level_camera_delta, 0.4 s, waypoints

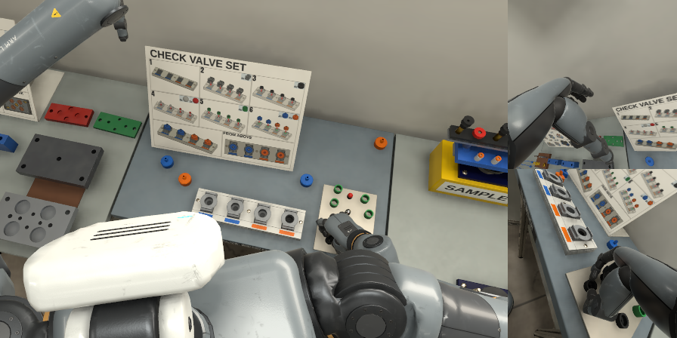R 201 1021 269, 0 100 0, -42 1 91, 8, tips 17 28 107, 25 61 108, 6 44 72, -13 40 64. L -243 526 563, 0 100 0, 21 0 -98, 96, tips 17 13 122, 29 -106 123, 6 -107 125, -18 -107 121. Camera 1032, 0 91 42, 100 0 0

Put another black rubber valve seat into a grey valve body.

R487475504500488500492t501506498i500494498m500500495r500500496 L500500500
